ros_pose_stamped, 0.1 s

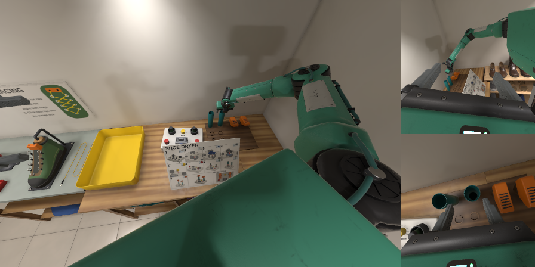R 692 -501 198, 40 -17 -90, -39 -92 -1, 61. L 430 203 662, -10 -99 -11, -92 13 -37, 110. Base. Head -27 52. Camera 122 -35 859, 55 -28 -79, -46 -89 0
right_pose: {position: {x: 0.6919, y: -0.5008, z: 0.1982}, orientation: {x: 0.955, y: -0.197, z: 0.220, w: 0.042}}
right_gripper: {position: 0.0614}
left_pose: {position: {x: 0.4300, y: 0.2029, z: 0.6623}, orientation: {x: 0.386, y: -0.636, z: 0.534, w: 0.402}}
left_gripper: {position: 0.1100}
base: {forward: 0.0000, left: 0.0000, turn_left: 0.000}
head: {pan: -0.473, tilt: 0.908}

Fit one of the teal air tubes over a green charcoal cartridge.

right_pose: {position: {x: 0.6929, y: -0.5148, z: 0.1918}, orientation: {x: 0.954, y: -0.197, z: 0.223, w: 0.043}}
left_pose: {position: {x: 0.4303, y: 0.2028, z: 0.6622}, orientation: {x: 0.386, y: -0.636, z: 0.534, w: 0.402}}
base: {forward: 0.0001, left: 0.0001, turn_left: 0.000}
